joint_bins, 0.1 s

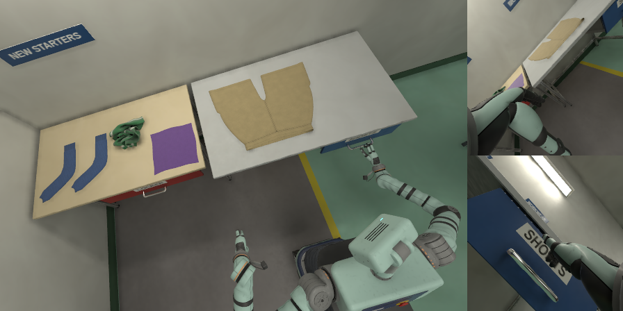R joints 30 58 -32 94 95 45 -62, 655 -351 682, 87 -1 -50, 50 0 87, 0, tips 54 80 67, 19 68 88, 4 70 93. L joints -43 71 94 130 129 -95 46, 347 451 937, 0 0 -100, -100 0 0, 81, tips 13 10 103, 18 -89 104, 3 -90 105. Torso joints 80. Base. Camera 313 353 1986, 39 2 -92, -27 -95 -14

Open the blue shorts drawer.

132 125 126 121 125 126 132 0 128 128 128 128 128 128 128 128 128 128 128 128 128 128 128 128 255 128 128 128 128 128 128 128 128 128 128 128 128 128
